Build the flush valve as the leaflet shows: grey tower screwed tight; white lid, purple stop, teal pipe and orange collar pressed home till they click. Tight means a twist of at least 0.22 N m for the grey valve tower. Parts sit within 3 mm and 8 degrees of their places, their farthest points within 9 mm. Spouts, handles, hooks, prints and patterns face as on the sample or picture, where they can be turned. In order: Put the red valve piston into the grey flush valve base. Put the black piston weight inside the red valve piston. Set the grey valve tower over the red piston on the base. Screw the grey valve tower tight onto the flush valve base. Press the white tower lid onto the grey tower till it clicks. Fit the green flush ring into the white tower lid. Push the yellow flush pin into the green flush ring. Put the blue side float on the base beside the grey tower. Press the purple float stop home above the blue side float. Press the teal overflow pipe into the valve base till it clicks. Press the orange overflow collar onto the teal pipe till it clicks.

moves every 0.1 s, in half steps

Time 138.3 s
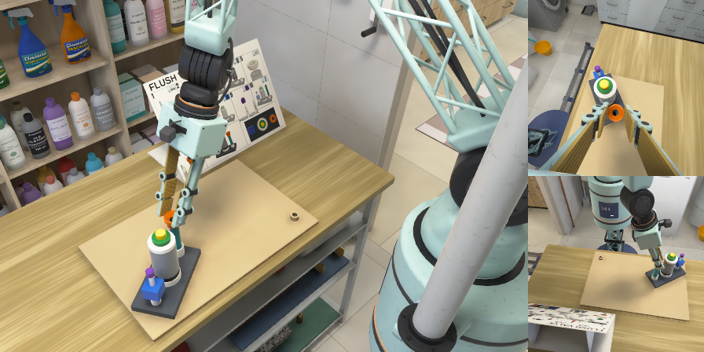C542 R457694433476593472426500567037e504501443

R497526497
R496532496500500500500
hold
R494534497
hold
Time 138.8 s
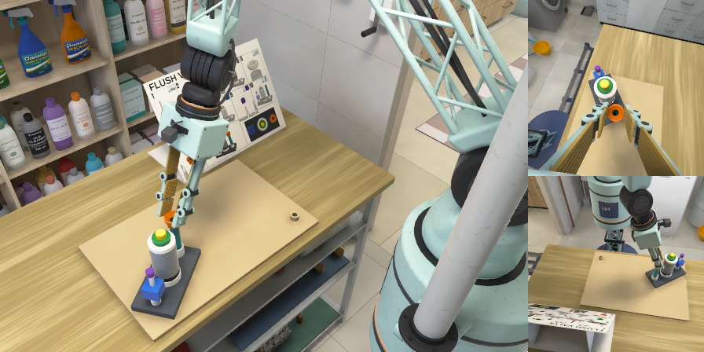C542 R457694433475593472426500567037e503501443

hold
R497522497
R499512499
R500504500
R501498501
R501496501
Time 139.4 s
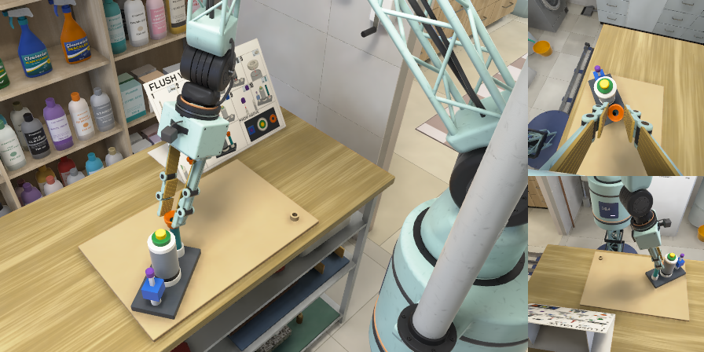C542 R457694433475593472426500567037e504501443

hold
hold
R501496501501500499540
R501496501501500499540
R501496501501500499540
R501498501500500500540
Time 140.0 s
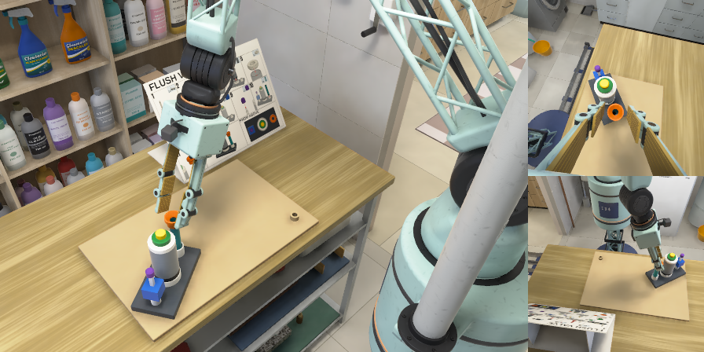C542 R457693433475593473426500567063e504500443

R501500499500500500534
hold
hold
hold
R500496503
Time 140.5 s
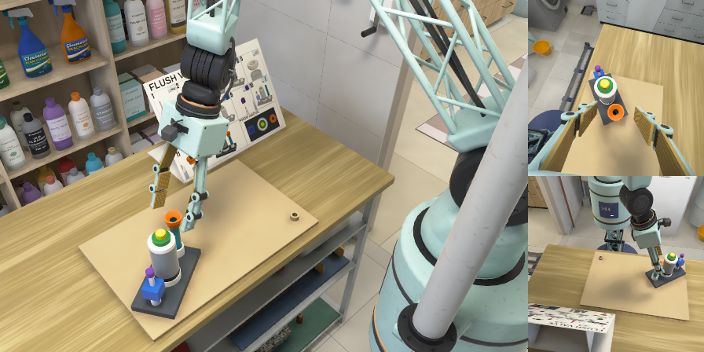C542 R457693433475593473426500567090e504500442

R504484504
R511464511
R519442518
R521430524
R523432525
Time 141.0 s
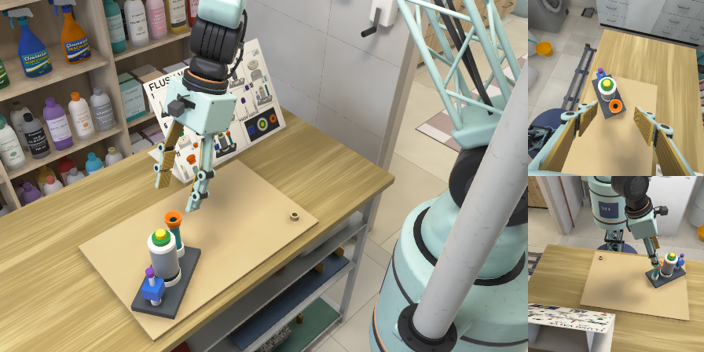C542 R460681437474593473426499567090e516491440

R520446522
R516462518
R509478511
R504490504
hold
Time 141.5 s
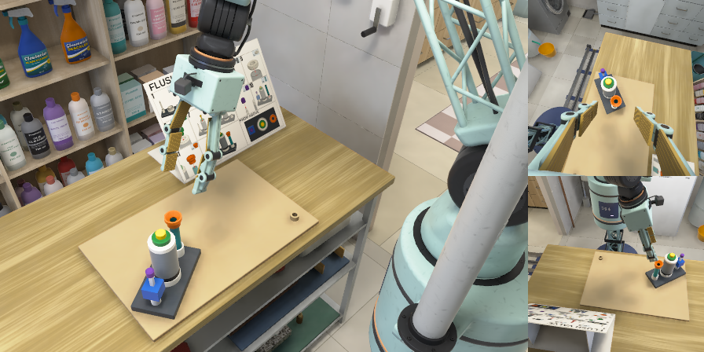C542 R464672441475593473426500567090e526485439

hold
hold
hold
hold
hold
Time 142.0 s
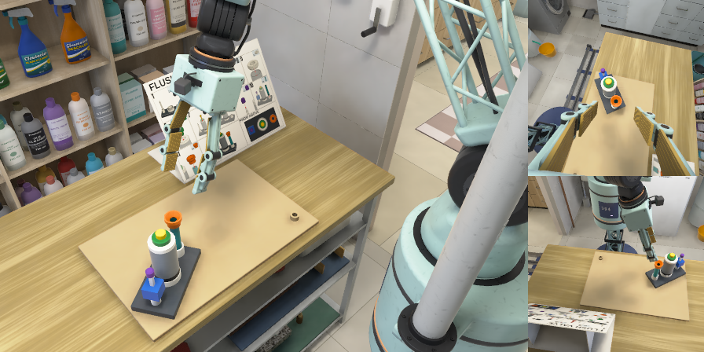C542 R464672441475593473426500567090e526485439

hold
hold
hold
hold
hold
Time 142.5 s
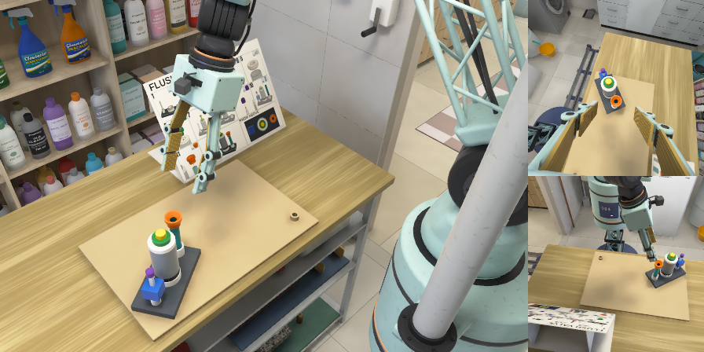C542 R464672441475593473426500567090e526485439

done
